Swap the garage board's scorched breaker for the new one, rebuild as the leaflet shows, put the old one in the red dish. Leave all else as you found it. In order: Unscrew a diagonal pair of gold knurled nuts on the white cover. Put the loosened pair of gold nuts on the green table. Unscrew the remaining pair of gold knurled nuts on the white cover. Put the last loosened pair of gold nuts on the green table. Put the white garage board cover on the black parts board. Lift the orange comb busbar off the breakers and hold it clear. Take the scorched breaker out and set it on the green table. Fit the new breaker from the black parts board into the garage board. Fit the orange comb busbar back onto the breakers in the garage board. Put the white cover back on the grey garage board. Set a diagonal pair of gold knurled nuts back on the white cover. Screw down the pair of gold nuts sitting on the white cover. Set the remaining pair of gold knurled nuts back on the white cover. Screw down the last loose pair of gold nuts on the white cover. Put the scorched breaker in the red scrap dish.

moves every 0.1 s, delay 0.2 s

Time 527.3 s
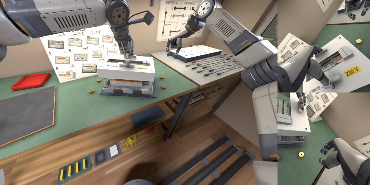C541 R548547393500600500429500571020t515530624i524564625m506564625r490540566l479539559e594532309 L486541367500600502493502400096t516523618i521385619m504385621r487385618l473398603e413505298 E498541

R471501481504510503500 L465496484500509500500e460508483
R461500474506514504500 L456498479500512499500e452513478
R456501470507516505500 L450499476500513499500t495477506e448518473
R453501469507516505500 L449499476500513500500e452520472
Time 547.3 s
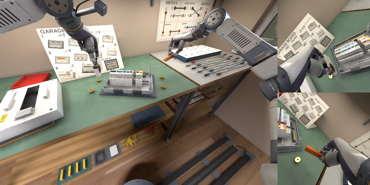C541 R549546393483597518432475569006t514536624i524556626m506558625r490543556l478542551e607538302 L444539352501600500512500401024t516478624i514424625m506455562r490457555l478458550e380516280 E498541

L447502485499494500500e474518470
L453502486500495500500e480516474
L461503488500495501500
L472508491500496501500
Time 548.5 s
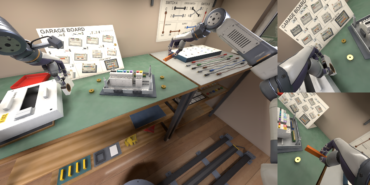C541 R549546393483597518432475569006t515537624i523557626m506558625r490543556l478542551e607538302 L411561342500600500524500403024t515478624i514424625m506455562r490457555l478458550e362536259 E498541

L500510500
hold
L500502500
hold
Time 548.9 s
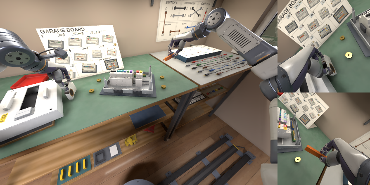C541 R549546393483597518432475569006t515537624i525557626m506558625r490543556l478542551e607538302 L411566342500600500524500403024t515478624i514424625m506455562r490457555l478458550e362536259 E498541

hold
Lt500491499i501509499
Lt501500500i500501500
Lt500502500i500498500
Lt500504500i500496500
Lt500510500i500492500m500501503r500501502l500501501
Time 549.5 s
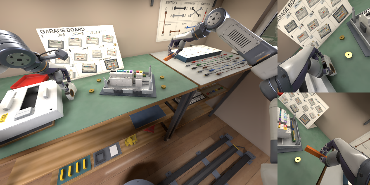C541 R549546393483597518432475569006t515537624i525556626m506558625r490543556l478542551e607538302 L411566342500600500524500403026t515480625i514423625m506455562r490457555l478458550e362536259 E498541

Li501492500m500501506r500502506l501503503
Lt500506500i501492500m500500507r500501504l501502506
Lt500503500i501498500m500500506r500503504l501501504
Li500503500m500500506r500501505l500500502
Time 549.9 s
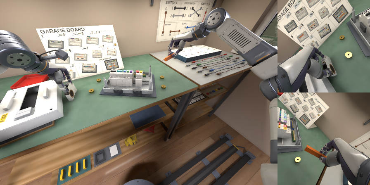C541 R549546393483597518432475569006t515537624i525556626m506558625r490543556l478542551e607538302 L411566342500600500524500403038t515488625i515414625m506456568r490459560l478460554e362536259 E498541

Ll500500502
L500497500t500501499
L500490500m500500501r500500502
L500481500i500501500l500500502
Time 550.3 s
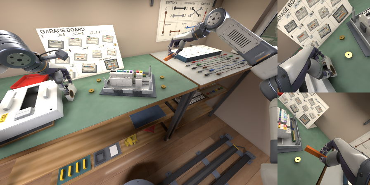C541 R549546393483597518432475569006t515537624i525556626m506558625r490543556l478542551e607538302 L411566342500600500524500403038t515489625i515417625m506456573r490460565l478460557e362536259 E498541

L500473500t500499500r500500501
L500467500
L500463500l501501501
L500463500e506484505
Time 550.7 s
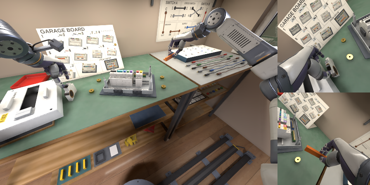C541 R549546393483597518432475569006t515537624i525556626m506558625r490543556l478542551e607538302 L411556342500600500524500403037t515489624i515418625m506456574r490460566l478460559e363533260 E498541

L500468500e506484504
L500475500
L500483500
L500490500
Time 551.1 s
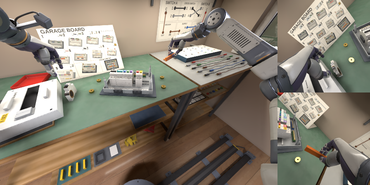C541 R549546393483597518432475569006t515537624i525556626m506558625r490543556l478542551e607538302 L411542342500600500524500403037t515489624i515418625m506456574r490460566l479461559e365527262 E498541

hold
hold
hold
B500500504
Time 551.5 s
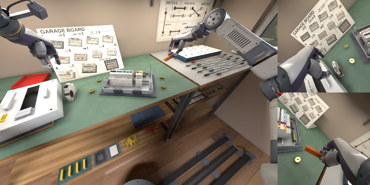C541 R549546393483597518432475569006t515537624i525556626m506558625r490543556l478542551e607538302 L411540342500600500524500403037t515489624i515418625m506456574r490460566l479461559e366526263 E498541

B500500515
B500500531
B500500547
Rt503517494m500493496 B500500559
B500500566
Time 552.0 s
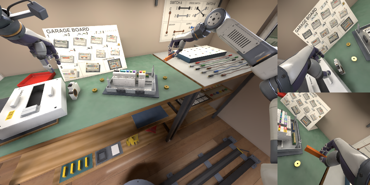C541 R549546393483597518432475569006t515537624i525556626m506558625r490543556l478542551e607538302 L411540342500600500524500403037t515489624i515418625m506456574r490460566l479461559e365526263 E498541

B500500568
B500500566
B500500559
B500500549
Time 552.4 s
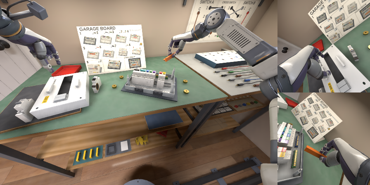C541 R549546393483597517432476569006t515537624i525556626m507559625r490543556l478542551e605538305 L411540342500600500524500403037t515489624i515418625m506456574r490460566l479461559e365526259 E498541

B500500535
B500500519
hold
hold
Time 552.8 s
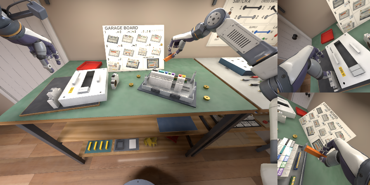C541 R549546393483597517432476569006t515537624i525556626m507559625r490543556l478542551e607538302 L411540342500600500524500403037t515489624i515418625m506456574r490460566l479461559e366526262 E498541

hold
hold
hold
hold
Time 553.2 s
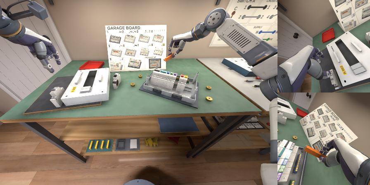C541 R549546393483597518432476569006t515537624i525556626m507559625r490543556l478542551e607538302 L411540342500600500524500403037t515489624i515418625m506456574r490460566l479461559e366526263 E498541

hold
L498504495500501500500
L495509490500502500500
L492515483500503500500
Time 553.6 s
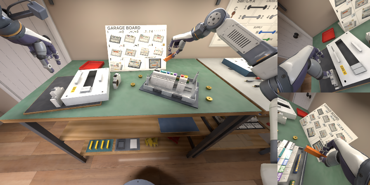C541 R549546393483597518432475569006t515537624i525556626m507559625r490543556l478542551e607538302 L411540342500600500524500403037t515489624i515418625m506456574r490460566l479461559e365527262 E498541

L491519479500503500500
L491519478500504500500
L492516481
L494512486500502500500
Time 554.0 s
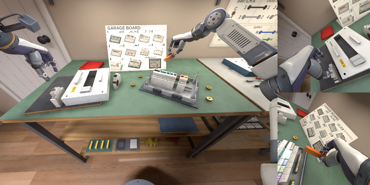C541 R549546393483597518432475569006t515537624i525556626m507559625r490543556l478542551e607538302 L408547334500600500519500402037t515489624i515418625m506456574r490460566l479461559e361534254 E498541

L496508491500502500500
L498504496
hold
hold
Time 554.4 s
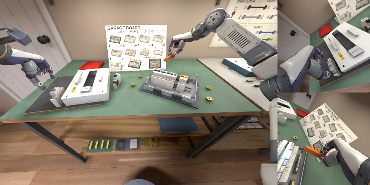C541 R549546393483597518432475569006t515537624i525556626m507559625r490543556l478542551e607538302 L406551330500600501517501401037t515489624i515418625m506456574r490460566l479461559e359538249 E498541

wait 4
L501508500
L501518499
L501524499
L500524500
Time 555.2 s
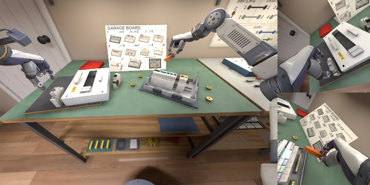C541 R549546393483597518432475569006t515537624i525556626m507559625r490543556l478542551e607538302 L406553330500600500517500401037t515489624i515418625m506456574r490460566l479461559e358540249 E498541

L500521500
L501515500
L500507500
hold
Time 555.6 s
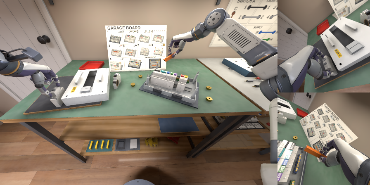C541 R549546393483597518432475569006t515537624i525556626m507559625r490543556l478542551e607538302 L406562330500600500517500401037t515489624i515418625m506456574r490460566l479461559e358543247 E498541

hold
L500500500
hold
Lt500495500i500505500
hold
Li500505500
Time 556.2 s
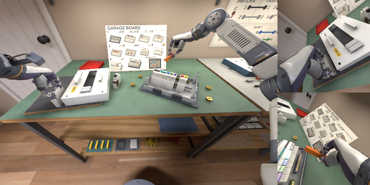C541 R549546393483597518432475569006t515537624i525556626m507559625r490543556l478542551e607538302 L406564330500600500517500401036t515488624i515419625m506456574r490460566l479461559e358543246 E498541

Lt500496500i500505500
Li500505500
Lt500497501i500505500
Lt500501501i500501500
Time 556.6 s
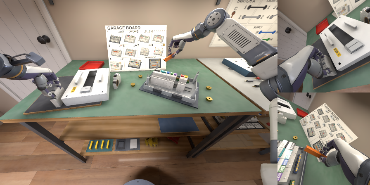C541 R549546393483597518432475569006t515537624i525556626m507559625r490543556l478542551e607538302 L406564330500600500517500401028t515483624i515424626m506456574r490460566l479461559e358543246 E498541

Lt501495500i501506499r500500499
Lt501488498i501513498m500500497r500500497l500500498
Lt501482496i502517496
L500497500m500500497r500500497l501500497
L500492500t501481496i502518496m500500497r500500497
L500484500m500500497r500500497l501499497
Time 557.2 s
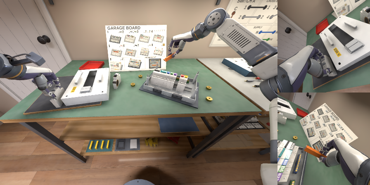C541 R549546393483597518432475569006t515537624i525556626m507559625r490543556l478542551e607538302 L406563330500600500517500401025t515481624i515427625m506456571r490460563l479461557e358543247 E498541

L501476500m500500497r500500497
Rt504518494 L500469500m500500497r500500497l500500498
L500463500m500500497r500499497l500500498e505482509
L500463500
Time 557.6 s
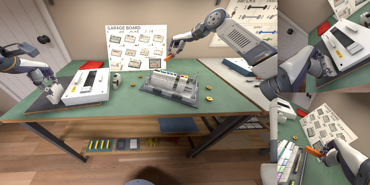C541 R549546393483597518432476569006t515537624i525556626m507559625r490543556l478542551e607538302 L406554330500600500517500401025t515481624i515427625m506456567r491460560l479460554e359540249 E498541

L500467499m500500497l500499498
L500475499
L500483500m500499498r499499499
L500490501
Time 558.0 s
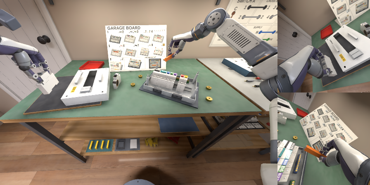C541 R549546393483597518432475569006t515537624i525557626m507559625r490543556l478542551e607538302 L406541329500600500517500401025t515481624i515427625m506456564r491459558l479460552e360534252 E498541

L500496500l500499499
Lr500499499
hold
hold
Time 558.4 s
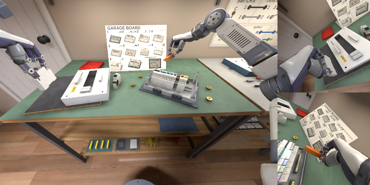C541 R549546393483597518432475569006t515537624i525557626m507559625r490543556l478542551e607538302 L406538330500600500517500401025t515481624i515427625m506455563r490459557l478459551e361532253 E498541

B500500496
B500500484
B500500468
B500500453
B500500441
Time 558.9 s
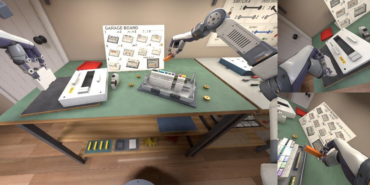C541 R549546393483597518432476569006t515537624i525557626m507559625r490543556l478542551e607538303 L406539330500600500517500401025t515481624i515427625m506455563r490458556l478459551e361533251 E498541

L501499500 B500500434
B500500432
B500500434
B500500440
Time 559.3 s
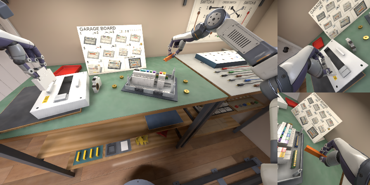C541 R549546393483597518432475569006t515537624i525557626m507559625r490543556l478542551e605538305 L406539330500600500517500401025t515481624i515427625m506455563r490458556l478459551e360532249 E498541

B500500451
B500500465
B500500482
hold
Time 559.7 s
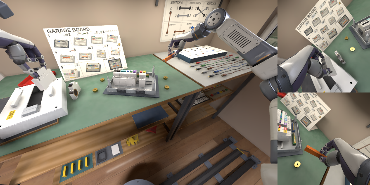C541 R549546393483597518432475569006t515537624i525557626m507559625r490543556l478542551e607538302 L406538330500600500517500401025t515481624i515427625m506455563r490458556l478459551e361532253 E498541

hold
hold
hold
L502499501
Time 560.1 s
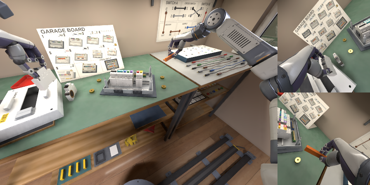C541 R549546393483597518432475569006t515537624i525557626m507559625r490543556l478542551e607538302 L406539330500600500517500401025t515481624i515427625m506455563r490458556l478459551e361532253 E498541

L508500503500501500500
L518500507
L532500513500502500500
L543499518500504500500
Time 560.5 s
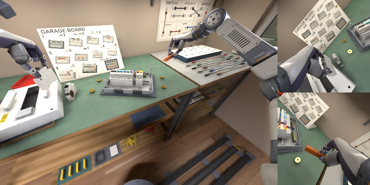C541 R549546393483597518432476569006t515537624i525557626m507559625r490543556l478542551e607538302 L410539331500600500516500401025t515481624i515427625m506455563r490458556l478459551e362531255 E498541

L549500521500505500500
L551500522500504500500e523476533
L551500522500504500500e525477532
L551499521500504500500e528479533
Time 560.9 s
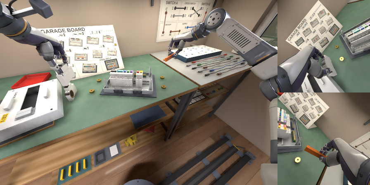C541 R549546393483597518432476569006t515537624i525557626m507559625r490543556l478542551e607538302 L428539339500600500511500401025t515481624i515427625m506455563r490458556l478459551e370523268 E498541

L551500521500504500500e530483533
L551500522501504499500e533484532
L551500522501504499500e535486531
L551500522500505500500e538488530
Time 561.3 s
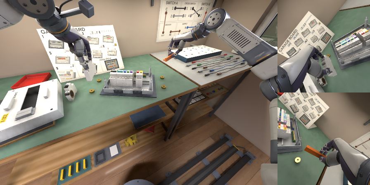C541 R549547393483597518432476569006t515537624i525557626m507559625r490543556l478542551e607538302 L450539348500600500505500400025t515481624i515427625m506455563r490458556l478459551e382515282 E498541

L551500521500505500500e540490529
L551500521500504500500e541492527
L551499521501504499500e542493525
L548500520501504500500e542495521
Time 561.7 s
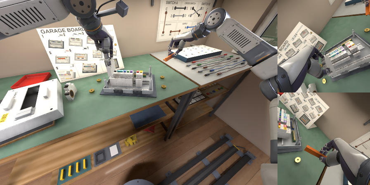C541 R549546393483597518432476569006t515537624i525557626m507559625r490543556l478542551e607538302 L469539356500600499499499400025t515481624i515427625m506455563r490458556l478459551e395511291 E498541

L543500518501503500500e538497517
L534501515500503500500e531499513
L523503510
L514508506
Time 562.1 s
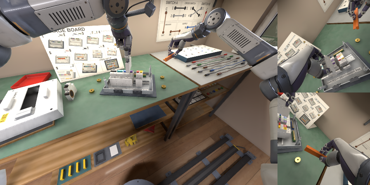C541 R549546393483597518432476569006t515537624i525557626m507559625r490543556l478542551e607538302 L489539364499600500493500400025t515481624i515427625m506455563r490458556l478459551e415509301 E498541

L506511502
L502512500
L499507500
hold
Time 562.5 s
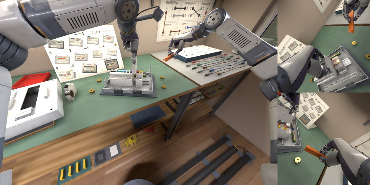C541 R549546393483597518432476569006t515537624i525557626m507559625r490543556l478542551e607538302 L493543366499600500493500400025t515481624i515427625m506455563r490458556l478459551e418510304 E498541

L500500500
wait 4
Rt503518492i497490496m499493497
L500500501500501499500
hold
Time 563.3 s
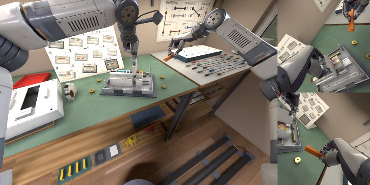C541 R549546393483597518432475569006t515537624i525557626m507559625r490543556l478542551e607538302 L493544366500600500493500400025t515481624i515427625m506455563r490458556l478459551e418511304 E498541

L499500502
L499501501501500500500
L500504501
L500506500
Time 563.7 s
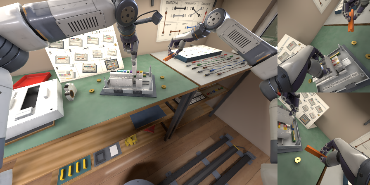C541 R549546393483597518432476569006t515537623i524557626m506559625r490543556l478542551e607538302 L493544366500600500492500400025t515481624i515427625m506455563r490458556l478459551e417511304 E498541

L500506500
L500505500
L500505500
L500506500
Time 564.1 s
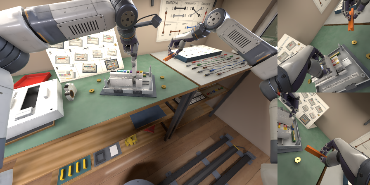C541 R549546393483597518432476569006t515537623i524557626m506559625r490543556l478542551e607538302 L493547367500600500492501400025t515481624i515427625m506455563r490458556l478459551e417512304 E498541

L500506500
L500506500
Rt503517494 L500505500
L500505500
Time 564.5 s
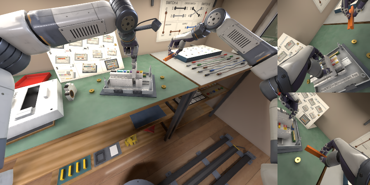C541 R549546393483597518432475569006t515537623i524557626m506559625r490543556l478542551e607538302 L493549367500600501492501400025t515481624i515427625m506455563r490458556l478459551e416513305 E498541

L500505500
L500506500
L500506500
L500506499
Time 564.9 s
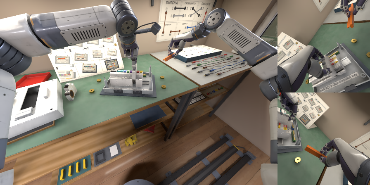C541 R549546393483597518432475569006t515537624i524557626m506559625r490543556l478542551e607538302 L493551367500600500492501400025t515481624i515427625m506455563r490458556l478459551e416514305 E498541

L500505499
L500505500e499499499
L500506500
L500506500
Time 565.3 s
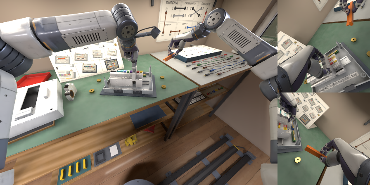C541 R549546393483597518432475569006t515537624i524557626m506559625r490543556l478542551e607538302 L493554367500600501492501400025t515481624i515427625m506455563r490458556l478459551e415515305 E498541

L500506500
L500505500
L500505500
L500506500
